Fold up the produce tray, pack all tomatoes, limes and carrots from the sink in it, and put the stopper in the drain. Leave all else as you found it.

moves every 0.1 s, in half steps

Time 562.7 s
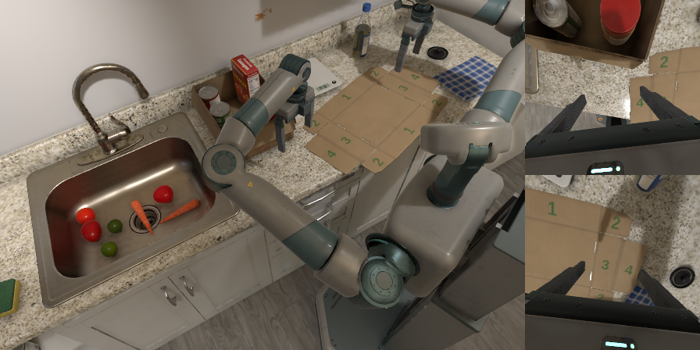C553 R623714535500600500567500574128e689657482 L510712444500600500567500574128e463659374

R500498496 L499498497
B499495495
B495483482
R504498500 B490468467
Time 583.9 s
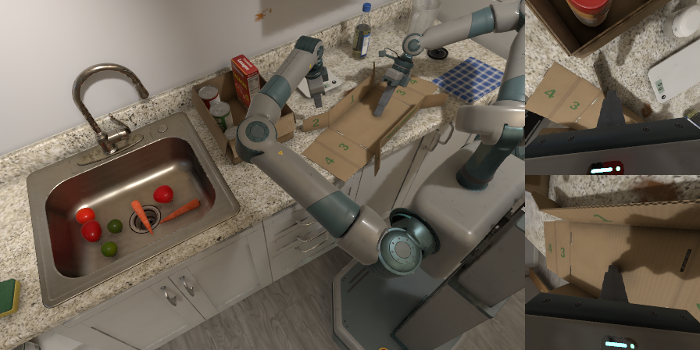C553 R590738490463586464561552560000e693651498 L532717485518597517493484598000e481664399

L463586479510544506500
L490568437509542508500
L512538406509540508500e450516435
L540514392508540509500
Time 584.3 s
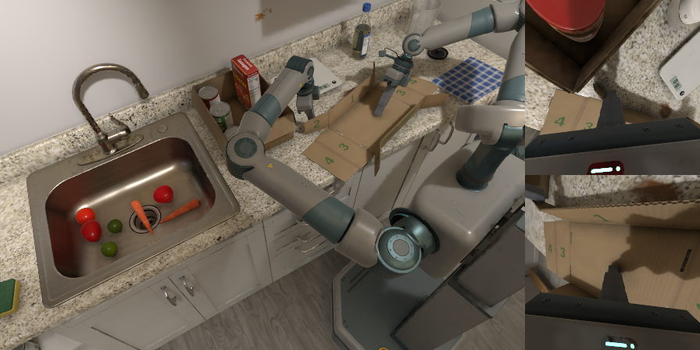C553 R590738490463586464561552560000e693651498 L528728478519596518517478596000e473672393

L570504397507540508500
L598502424505540507500
L616502458505540507500
L623504498505540507500
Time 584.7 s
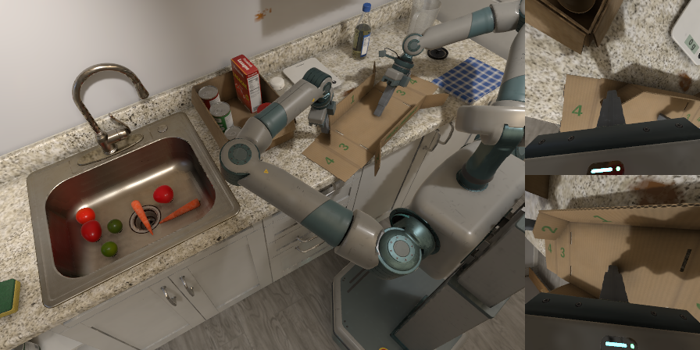C553 R590738490463586465561551560000e693651498 L538729465518597519536476590000e472670390

L620506536506540506500e565494588
L599510572506540506500e575502595
L574514597506540506500
L543512603506536506500
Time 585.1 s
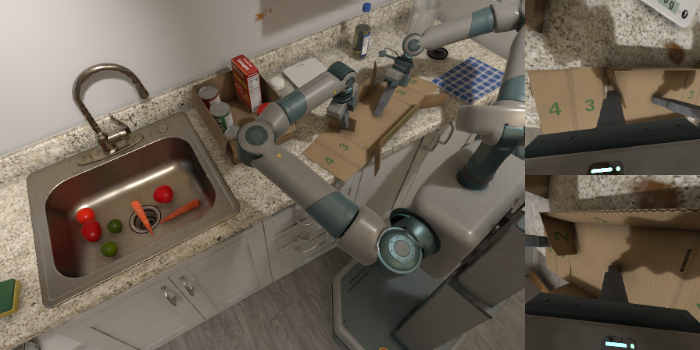C553 R590738490463586464561552560000e693651498 L558730473518597518558475577000e483670404

L521508588506528506500
L520502539505518503500
L529500482
L543494428
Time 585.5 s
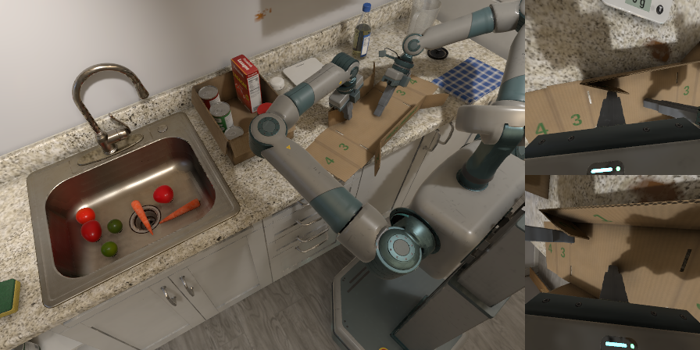C553 R590738490463586464561552560000e693651498 L562731482518597517568475568000e489672411

L553486394
L547464380
L535440377e482440455
L528422378
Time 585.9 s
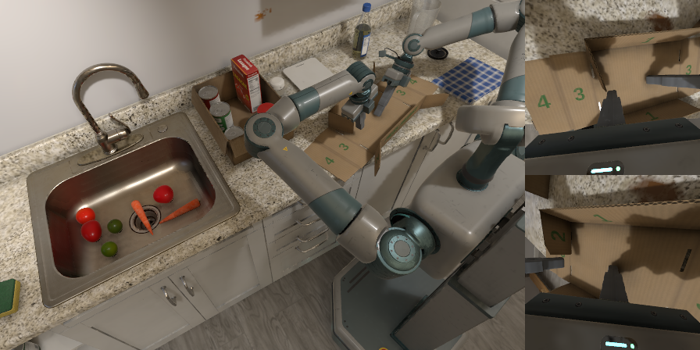C553 R590738490463586464561552560000e693651498 L570726464518597519569474568000e486666406

L528420378
L541436374
L556458373
L571486375e524444490
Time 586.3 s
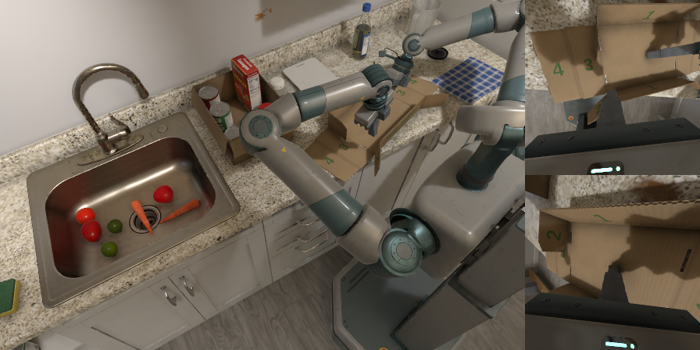C553 R590738490463586464561552560000e693651498 L574716447518596519569474568000e485655399

L573512383e534452505
L557556411e528484520
L525590443e509524526
L471588470e465552496
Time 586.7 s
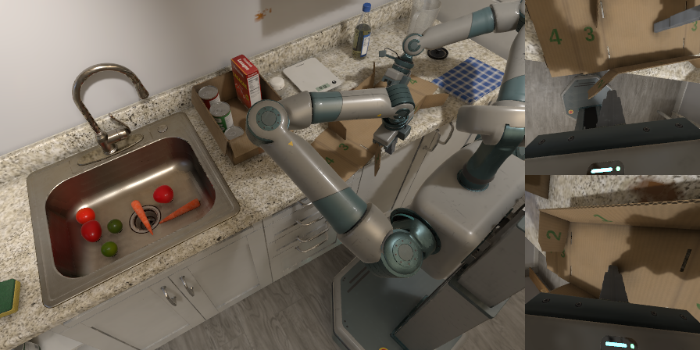C553 R590738490462586464561552560000e693651498 L585721429518597519569474568000e490651401

L420560491e426564456
L390526520e410560428
L384510551e420554430
L407504587
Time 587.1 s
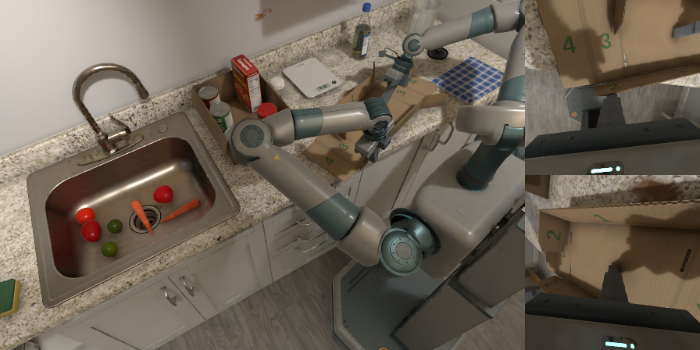C553 R590738490463586464561552560000e693651498 L574729429519596518569474568000e478660393

L438502614
L483502628
L524506628
L567510609
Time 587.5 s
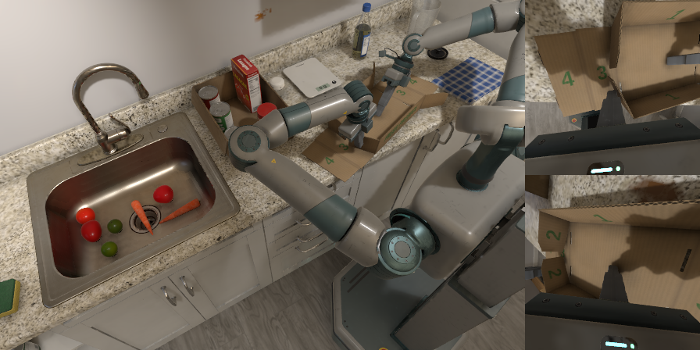C553 R590739490463586464562551560000e693651498 L565729447519597517569474568000e479666397

L595514584e588496596
L607512551e586490583
L598508526e575484563
L567504508
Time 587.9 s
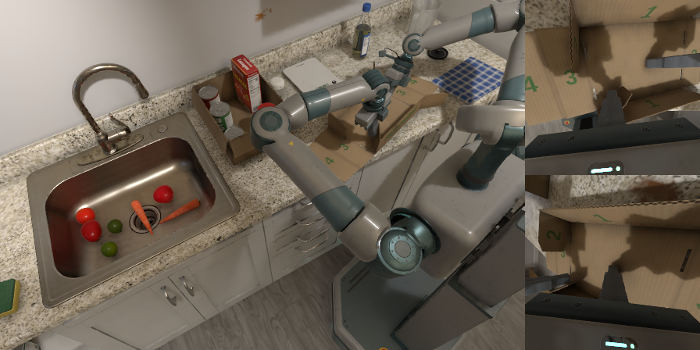C553 R590738490463586464561552560000e693651498 L579731459518597517569475568000e492665411

hold
L512500500
hold
hold
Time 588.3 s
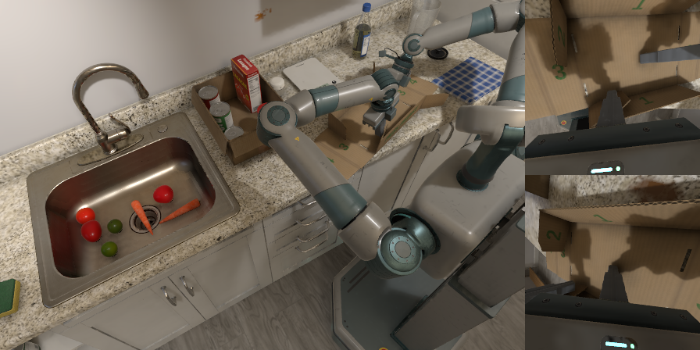C553 R590738490463586464561552560000e693651498 L585731460518597518569474568000e495664413

hold
hold
L476488505
L450476511
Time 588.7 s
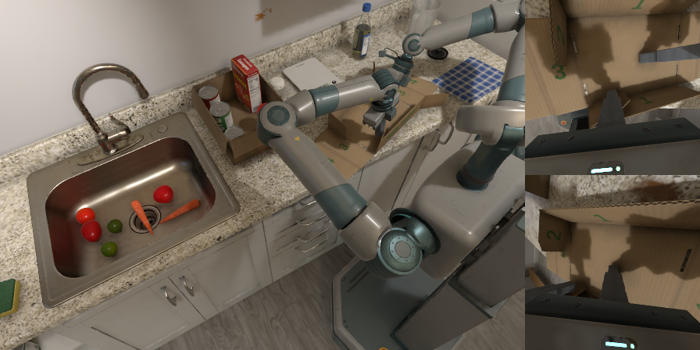C553 R590738490463586464561552560000e693651498 L585731460518597518569474568000e495664413

L419456516
L400440515
L394424500499500502500
L394420479498500503500
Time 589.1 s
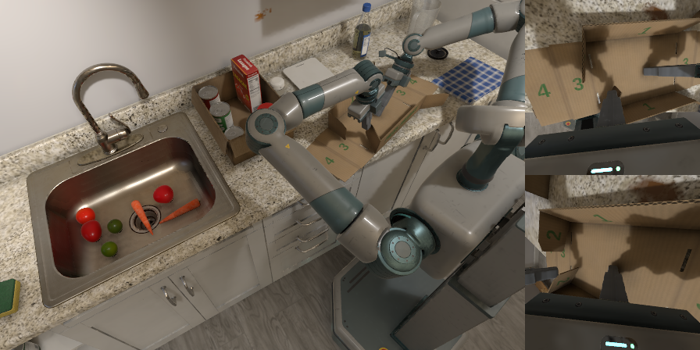C553 R590738490463586464561552560000e693651498 L573724462518597518569474568000e487663405

L395444450493500508500
L393476426489500512500e442484419
L393508409485500514500e442494419
L392524402484500516500e444504420
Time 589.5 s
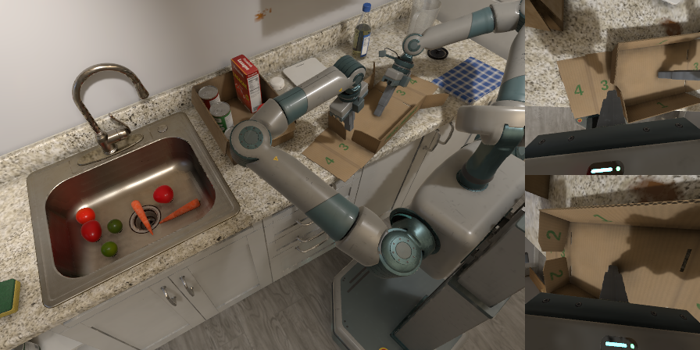C553 R590738490463586464561552560000e693651498 L554716453514598514570481569000e478660392

L393534401481500517500e447506419
L393540401481500517500
L401552407482500515500
L414568417485500514500
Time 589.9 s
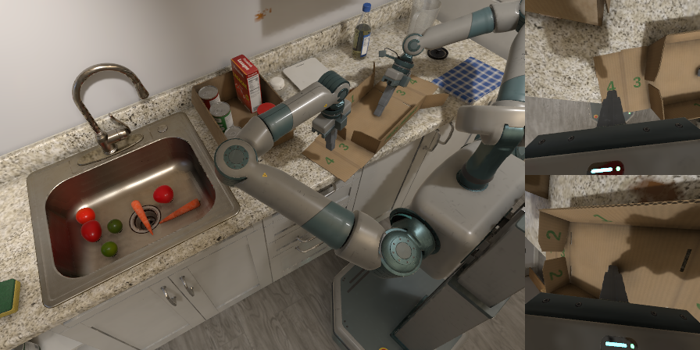C553 R590738490463586464561552560000e693651498 L539721439506600506571491570000e469662379

L438588440
L462598465493500508500e476552482
L483586486495500504500
L497564498
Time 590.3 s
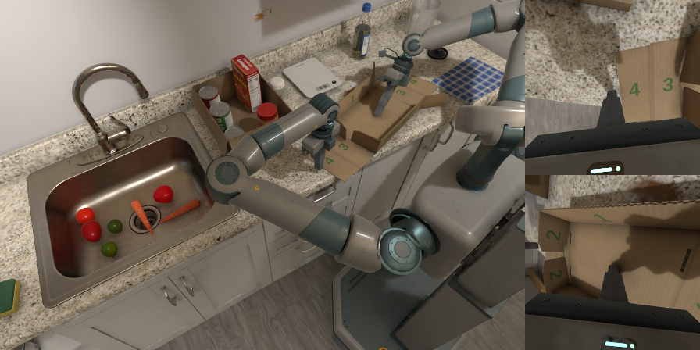C553 R590739490463586465562551560000e693651498 L529735429501600501571499570000e464670374

L508536507
L514518512
L520508521
L525508525
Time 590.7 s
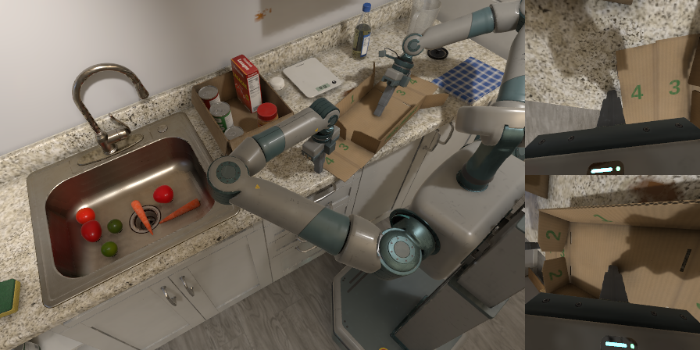C553 R590739490463586465562551560000e693651498 L528740429499600500571501570000e464671376

L523502524
L517494519
L511486513
L511474513505500496500
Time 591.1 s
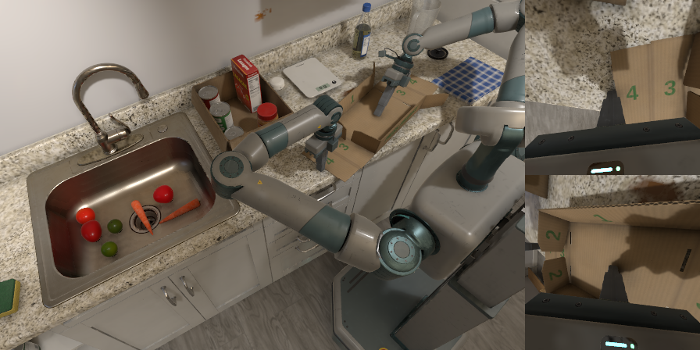C553 R590739490463586465562551560000e693651498 L531740431498600498571502570000e466671380

L513464514510500490500
L514458515519500483500
L517458519526500474500e468510434
L520458521533500466500
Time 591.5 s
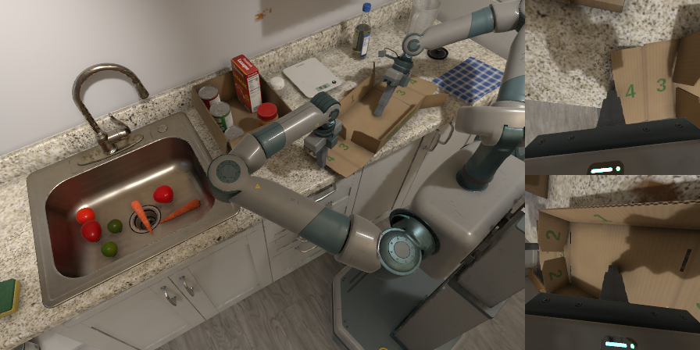C553 R590739490463586465562551560000e693651498 L531734432505600504571494570000e464670375

L526464526537500463500
L533470535538500462500
L541480541538500462500
L549488551537500463500
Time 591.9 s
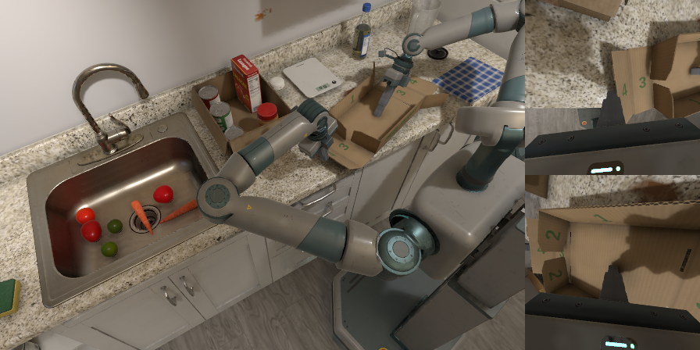C553 R590739490463586465562551560000e693651498 L535728435523594523567467567000e458676363

L554486556
L556476555511500488500e512498544
L559462559495500504500e541450594
L563452563483500518500e566416627
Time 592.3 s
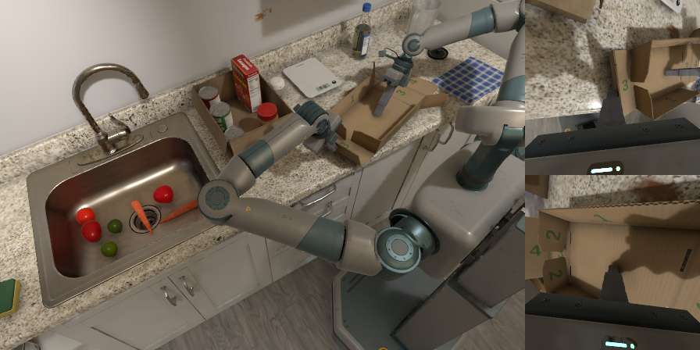C553 R590739490463586465562551560000e693651498 L543725443532589532563455563000e459678367

L567446568474500526500e595398653
L571444570468500532500e619390659
L575446575467500534500e637396656
L578450577468500532500e652406646
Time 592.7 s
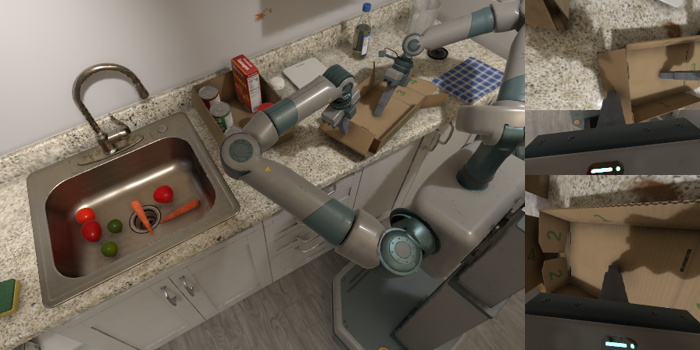C553 R590739490463586465562551560000e693651498 L553717454517597517569476568000e476662391

L580458578471500532500
L577470576474500529500
L569486569482500520500
L559502559
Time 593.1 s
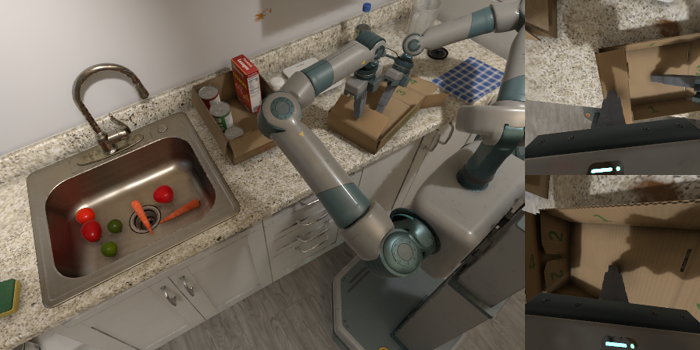C553 R590738490463586464561552560000e693651498 L566711466501600501571498570000e500652411

L538514538
L520522521
L507530508
L502536504
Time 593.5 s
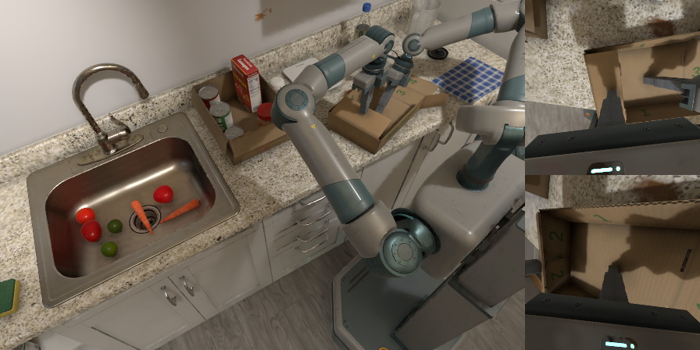C553 R590738490463586464561552560000e693651498 L570714471500600500571500571000e506653416

L502540504
L502542504
L501540503
L500536500
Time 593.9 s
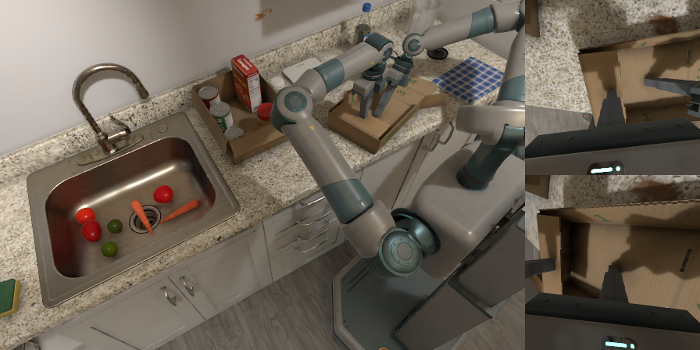C553 R590738490462586464561552560000e693651498 L571719471500600500571500571000e506656417

L498526499
L498516499
hold
hold
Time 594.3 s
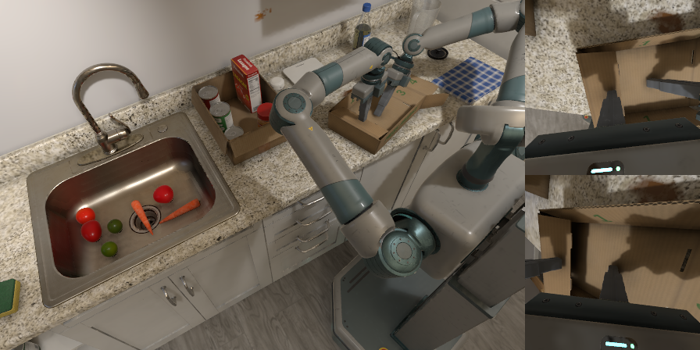C553 R590738490463586464561552560000e693651498 L571723471500600500571500571000e505658418

hold
R504534500 L501520503
R506536501 L501536503e499514506
R508536502 L497546498495500504500
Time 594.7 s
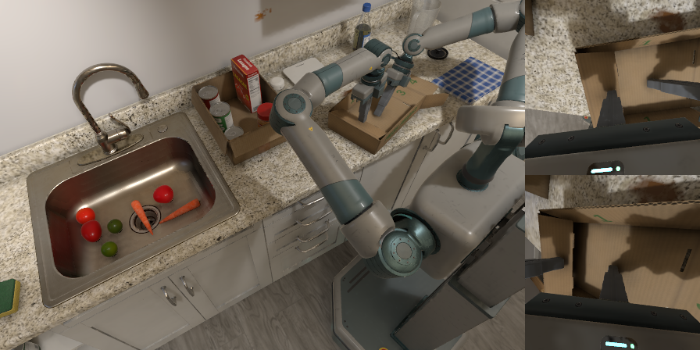C553 R590738490462586464561552560000e693651498 L571725471500600500571500571000e505659418

R509536505 L492546493493500508500
L486542488489500512500
L480538482489500512500
L476534477487500511500
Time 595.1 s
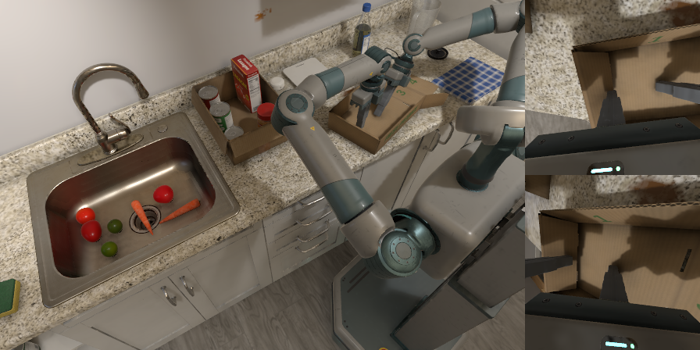C553 R590738490462585464561552559000e693652498 L570731470496600496571506571000e507661420

L472530473490500510500
L472526473492500507500
L472522473
L474526474
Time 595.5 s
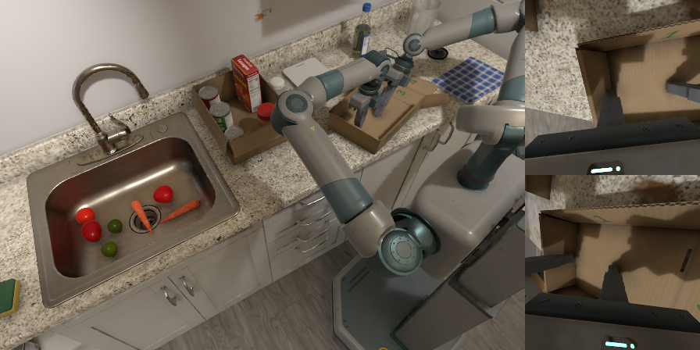C553 R590738490461585463561553559000e694652498 L567734467491599492570512570000e506661420

L476528477
R510536506 L478518478
L480504479
L480486482498500499500
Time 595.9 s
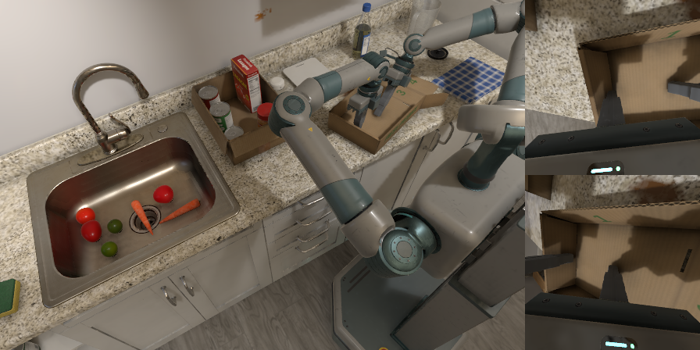C553 R590738490461584463560554559000e694652498 L566734466493600493571510570000e504662419

L480468482503500495500
L480452482508500491500
L485446487510500490500
L492456493507500492500
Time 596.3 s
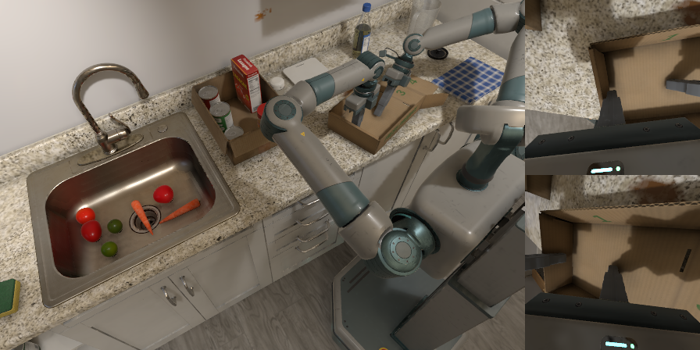C553 R590738490462585463561553559000e694652498 L564730464498600499571502570000e498660414

L494472494
hold
hold
hold
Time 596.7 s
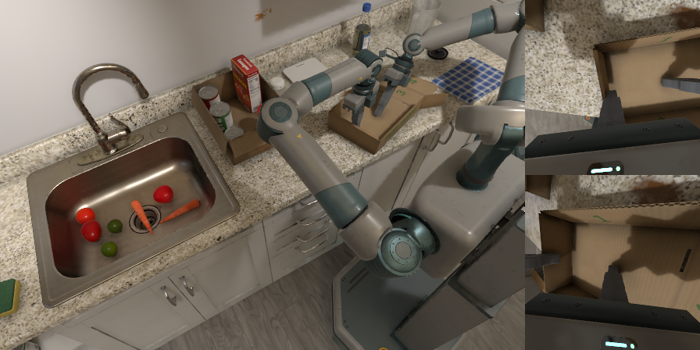C553 R590738490462585463561553559000e694652498 L564727464501600501571499570000e496660412

hold
L496506495499500502500e501496498
L496520495
L498532496
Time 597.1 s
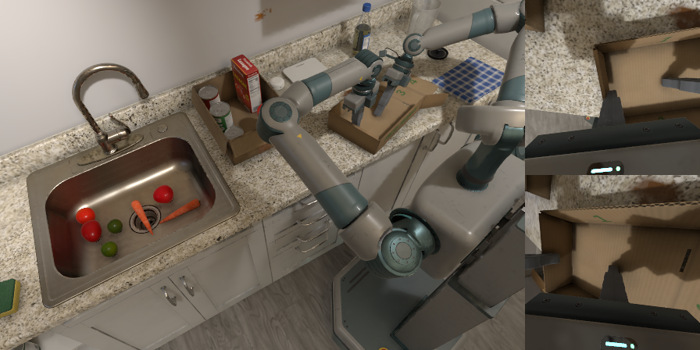C553 R590738490461585464561553559000e694652498 L564727464501600501571498570000e496659412

L496544495
L495550497
L495548497
L493542496
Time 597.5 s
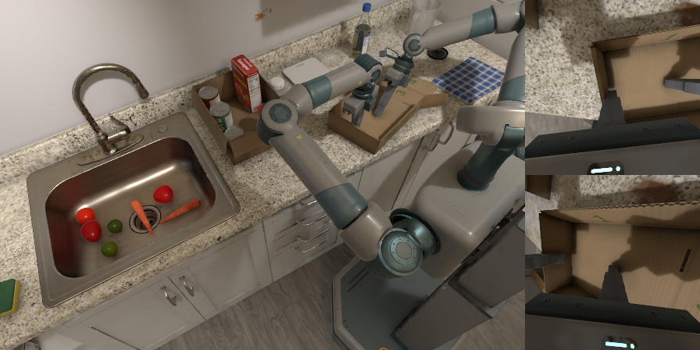C553 R590738490461585464561553559000e694652498 L564731464501600501571498570000e496661413

hold
L493538496
hold
hold
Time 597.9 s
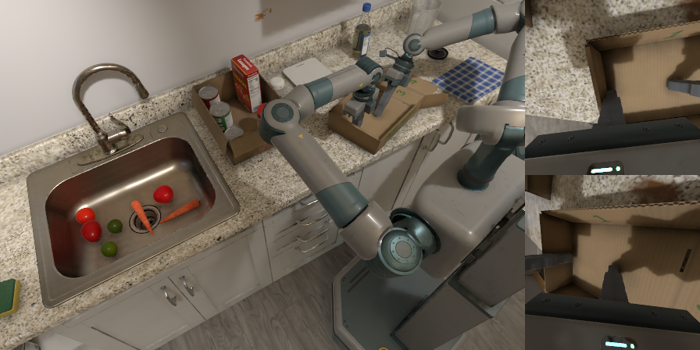C553 R590738490461584463560554559000e694653498 L565735465500600500571500570000e497663414

hold
R510534506 L488506493490500510500
L488498493480500519500
R512534507 L490482494485500514500
